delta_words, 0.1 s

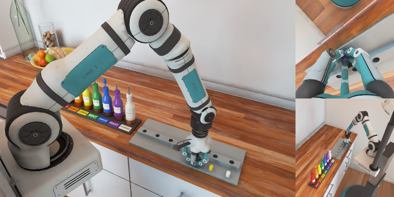R 185 748 645, 0 100 0, 46 0 89, 10, tips 0 -12 146, 12 -4 146, 8 12 146, -7 11 146, -11 -4 146. Base. Camera 774, -1 57 82, 100 1 0

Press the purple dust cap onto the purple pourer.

R left 1 up 19 away 2 close 10t500514491i481505487m489483486r511483486l518506487 B500500500
